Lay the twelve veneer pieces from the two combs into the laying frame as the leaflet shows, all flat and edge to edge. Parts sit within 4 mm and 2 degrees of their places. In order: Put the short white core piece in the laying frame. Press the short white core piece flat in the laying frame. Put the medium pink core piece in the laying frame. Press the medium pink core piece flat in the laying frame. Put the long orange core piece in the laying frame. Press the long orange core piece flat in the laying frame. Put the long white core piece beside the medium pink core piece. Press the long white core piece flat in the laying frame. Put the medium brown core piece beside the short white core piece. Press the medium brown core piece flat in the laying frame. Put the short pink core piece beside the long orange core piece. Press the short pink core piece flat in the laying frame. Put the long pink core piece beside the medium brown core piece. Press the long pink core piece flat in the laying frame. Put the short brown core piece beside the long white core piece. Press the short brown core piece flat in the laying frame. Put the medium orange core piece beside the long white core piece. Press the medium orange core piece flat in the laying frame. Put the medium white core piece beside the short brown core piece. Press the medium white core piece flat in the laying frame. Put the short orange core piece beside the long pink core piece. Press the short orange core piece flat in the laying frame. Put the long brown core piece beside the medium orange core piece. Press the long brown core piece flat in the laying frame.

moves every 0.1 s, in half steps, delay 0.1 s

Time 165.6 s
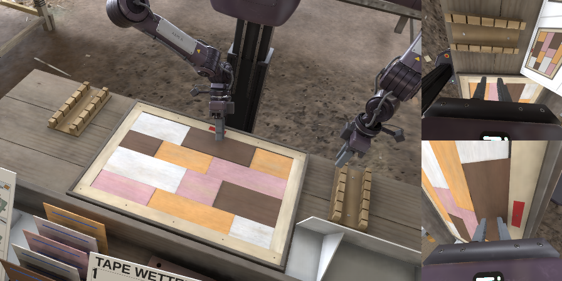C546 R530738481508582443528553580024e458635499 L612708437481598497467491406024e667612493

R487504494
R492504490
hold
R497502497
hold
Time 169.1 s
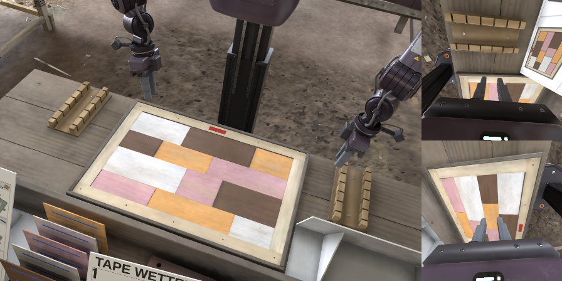C546 R474699484516595473532521592024e418608557 L611708437481598497467491406024e667612493

hold
hold
hold
hold
hold
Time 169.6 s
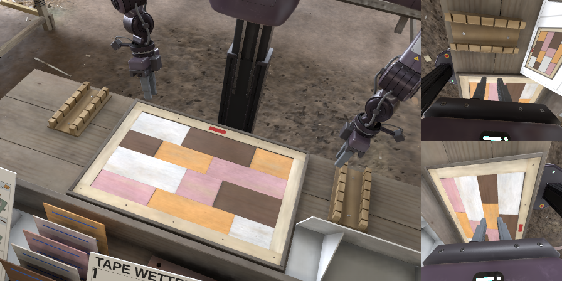C546 R474699484516595473532521592024e418608557 L611708437481598497467491406024e667612493

done
